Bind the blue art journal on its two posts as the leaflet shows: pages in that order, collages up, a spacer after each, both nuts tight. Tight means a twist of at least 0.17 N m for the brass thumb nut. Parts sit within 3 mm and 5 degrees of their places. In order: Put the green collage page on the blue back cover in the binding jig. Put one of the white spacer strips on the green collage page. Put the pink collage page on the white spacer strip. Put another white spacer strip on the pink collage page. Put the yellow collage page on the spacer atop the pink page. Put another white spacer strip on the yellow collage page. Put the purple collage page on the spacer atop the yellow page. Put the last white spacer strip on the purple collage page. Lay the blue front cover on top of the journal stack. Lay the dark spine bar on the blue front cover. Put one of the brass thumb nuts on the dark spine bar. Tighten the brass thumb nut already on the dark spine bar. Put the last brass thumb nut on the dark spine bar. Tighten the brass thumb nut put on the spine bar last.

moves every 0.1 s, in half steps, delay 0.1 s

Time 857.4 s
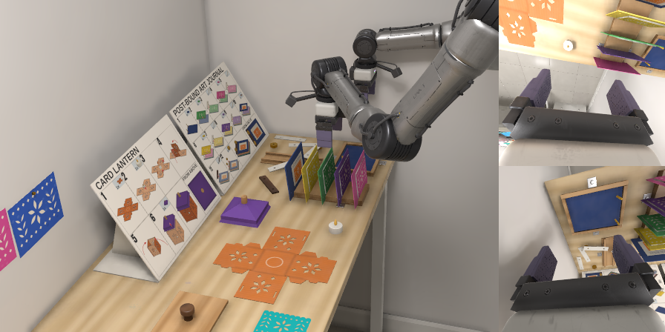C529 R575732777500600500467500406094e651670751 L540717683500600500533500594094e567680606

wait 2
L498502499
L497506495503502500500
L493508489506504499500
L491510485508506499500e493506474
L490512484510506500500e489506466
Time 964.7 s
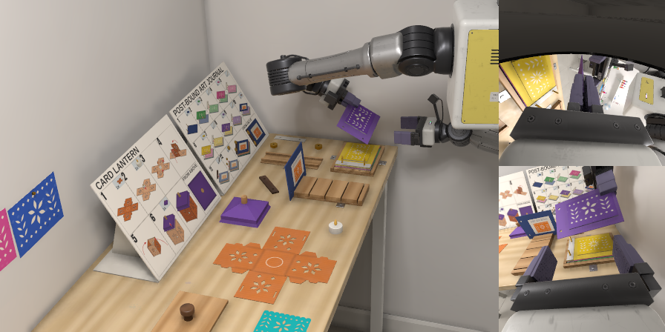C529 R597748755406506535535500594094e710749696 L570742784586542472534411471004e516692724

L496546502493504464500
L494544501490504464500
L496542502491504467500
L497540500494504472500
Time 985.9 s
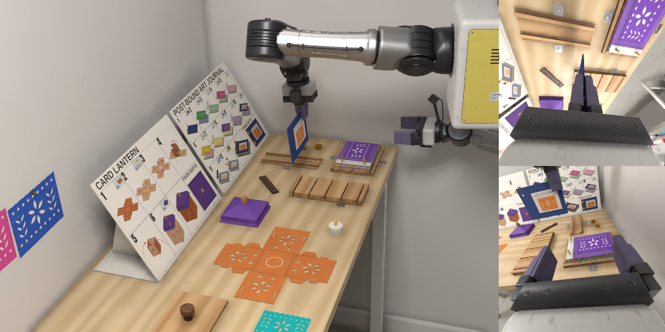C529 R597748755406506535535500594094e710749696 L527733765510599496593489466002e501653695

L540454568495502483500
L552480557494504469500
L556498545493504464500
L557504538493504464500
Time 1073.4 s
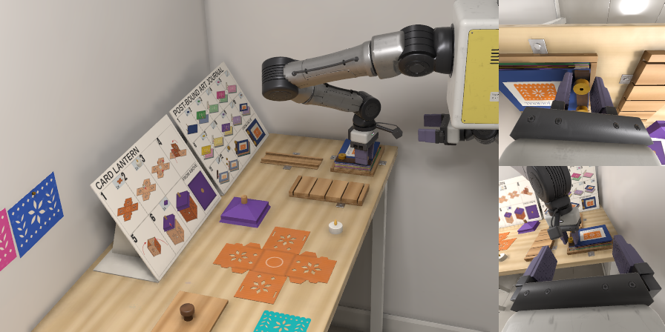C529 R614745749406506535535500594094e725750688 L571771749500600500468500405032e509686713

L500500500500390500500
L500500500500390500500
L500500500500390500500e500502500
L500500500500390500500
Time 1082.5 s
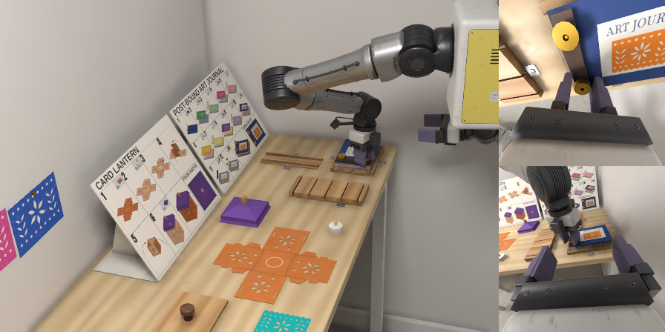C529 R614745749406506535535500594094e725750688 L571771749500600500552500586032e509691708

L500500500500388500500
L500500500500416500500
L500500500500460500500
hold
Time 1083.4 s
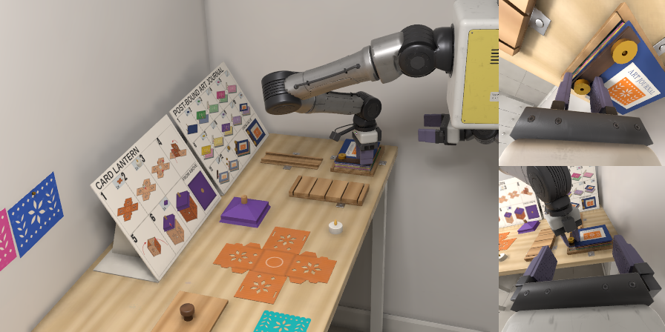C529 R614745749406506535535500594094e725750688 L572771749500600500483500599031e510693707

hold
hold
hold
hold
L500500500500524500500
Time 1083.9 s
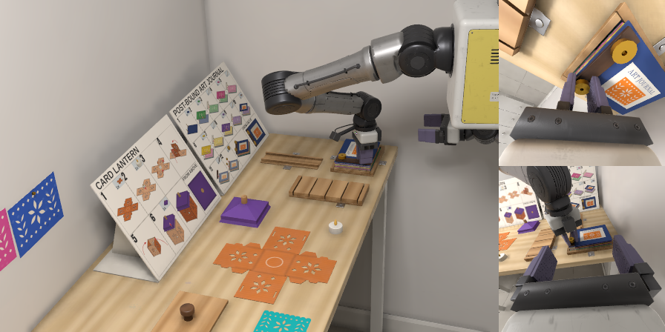C529 R614745749406506535535500594094e725750688 L572771749500600500483500599022e510693707

L500500500500568500500
L500500500500598500500
L500500500500606500500
L500500500500608500500
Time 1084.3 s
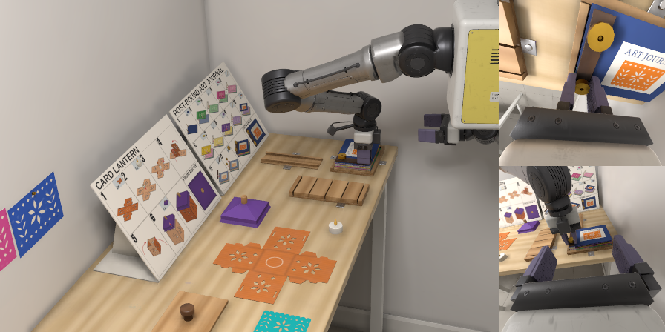C529 R614745749406506535535500594094e725750688 L572771749500600500545500589022e509692708

L500500500500608500500
L500500500500608500500
L500500500500608500500e498486512
L500500500500608500500
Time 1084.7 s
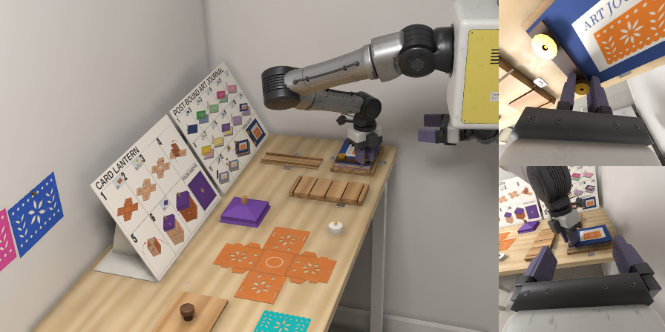C529 R614745749406506535535500594094e725750688 L572771749500600500596500528022e509690710

L500500500500608500500
L500500500500608500500
L500500500500608500500
L500500500500606500500
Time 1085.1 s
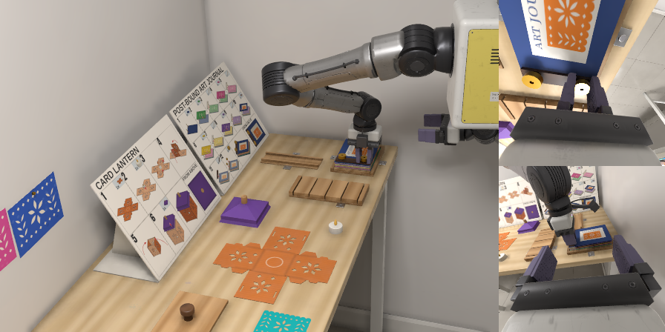C529 R614745749406506535535500594094e725750688 L572771749500600500586500449022e509688711

L500500500500606500500
L500500500500608500500
L500500500500608500500
L500500500500608500500
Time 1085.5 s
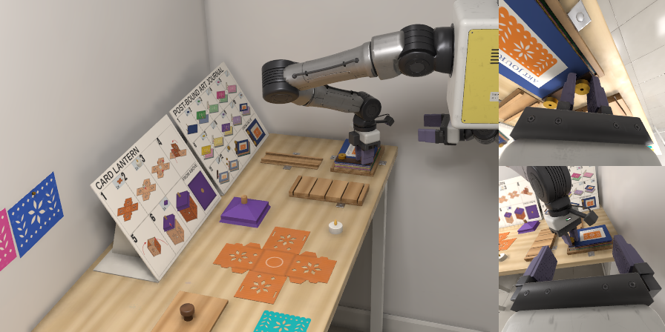C529 R614745749406506535535500594094e725750688 L572771749500600500522500402022e509687712

L500500500500608500500
L500500500500608500500
L500500500500608500500
L500500500500608500500
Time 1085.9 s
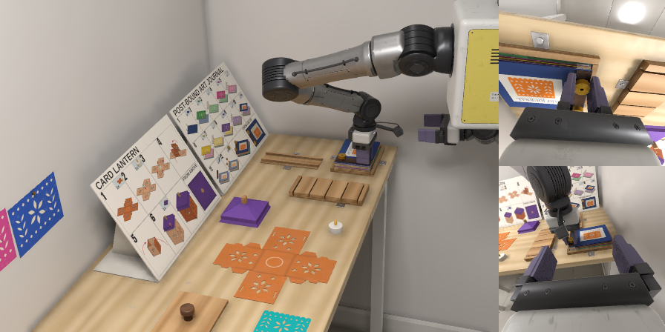C529 R614745749406506535535500594094e725750688 L572771749500600500444500417022e509686713

L500500500502608501500
L500500500502608501500
L500500500500608500500
L500500500500608500500e501490511
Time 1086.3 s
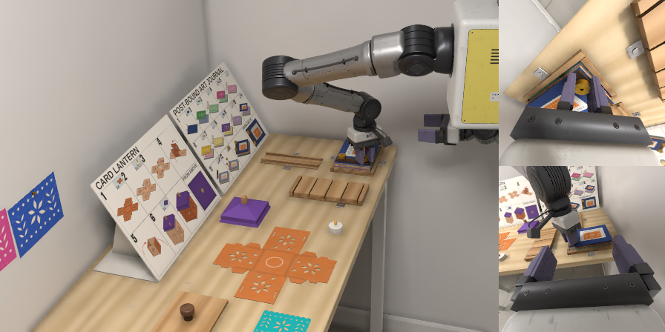C529 R614745749406506535535500594094e725750688 L572771749500600500401500483022e509685714

L500500500500608500500
L500500500500586500500
L500500500500544500500
hold
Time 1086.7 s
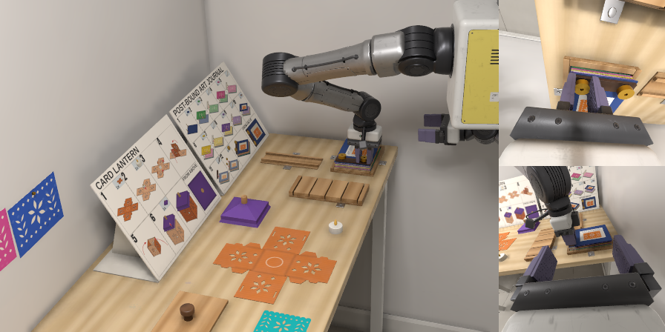C529 R614745749406506535535500594094e725750688 L572771749500600500408500540022e509683716

hold
L500500500500502500518
hold
hold
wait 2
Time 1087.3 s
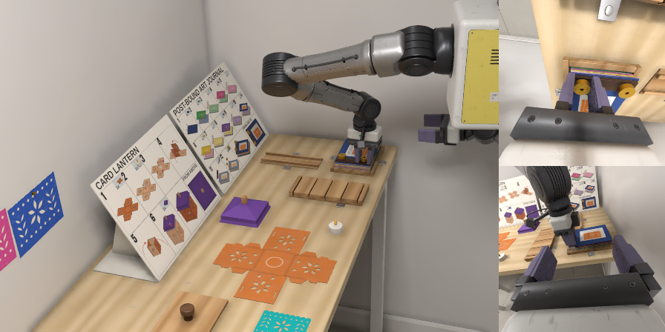C529 R614745749406506535535500594094e725750688 L572771749500600500409500540034e509683716

L500500500500502500500
L500496500500502500520
L500480500
L497458500
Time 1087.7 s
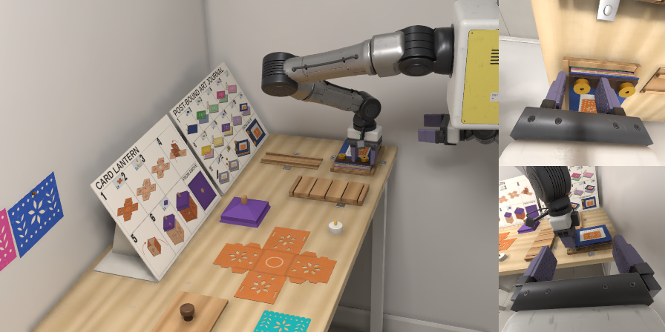C529 R614745749406506535535500594094e725750688 L572769749500600500409500541058e509682716

L489436504
L484422507
L482422506
L483432505
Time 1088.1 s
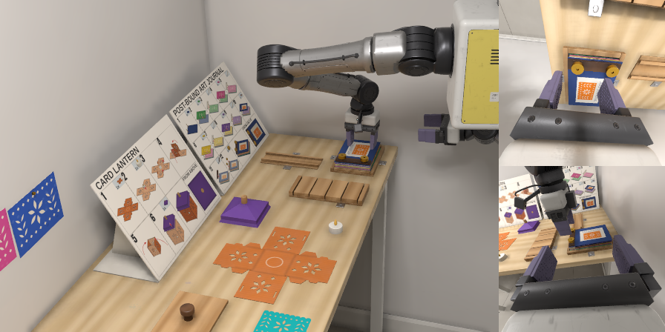C529 R614745749406506535535500594094e725750688 L569754750500600500409500541060e506673711

L489452504
L493470502
L496486502
hold
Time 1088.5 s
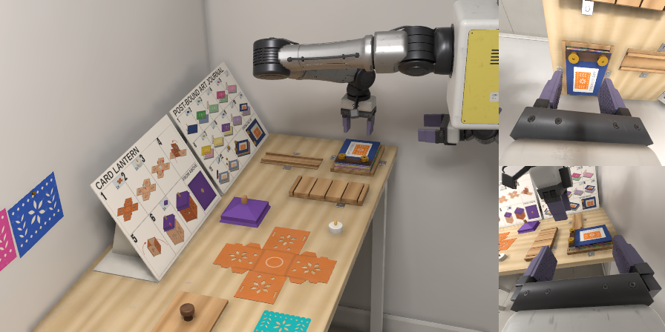C529 R614745749406506535535500594094e725750688 L567746751500600500409500541060e504669708

hold
hold
hold
hold
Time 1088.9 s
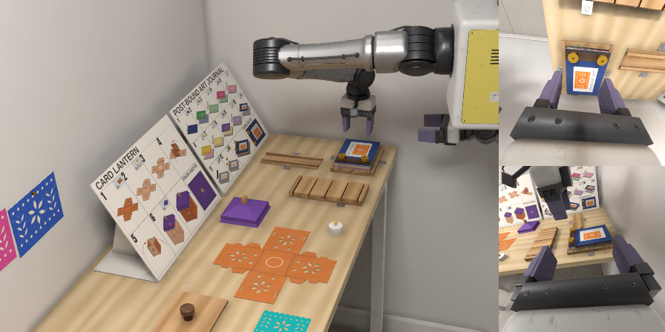C529 R614745749406506535535500594094e725750688 L567746751500600500409500541060e504669708

hold
hold
hold
hold
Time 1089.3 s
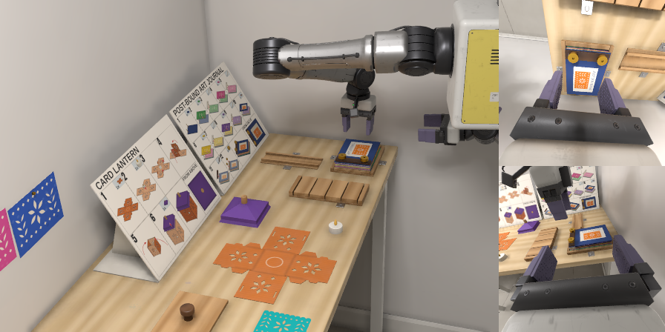C529 R614745749406506535535500594094e725750688 L567746751500600500409500541060e504669708

done
